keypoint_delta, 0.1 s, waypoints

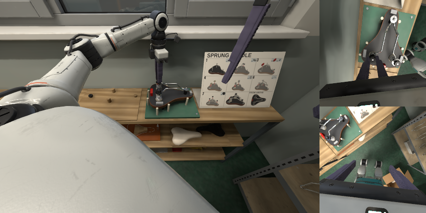R 194 117 152, 0 100 0, 75 0 -67, 128. L -5 331 530, 0 100 0, 32 0 -95, 22. Base. Camera 469, 0 73 69, 100 0 0

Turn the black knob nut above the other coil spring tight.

R500500500 L500500501482499488517499508 B500500500
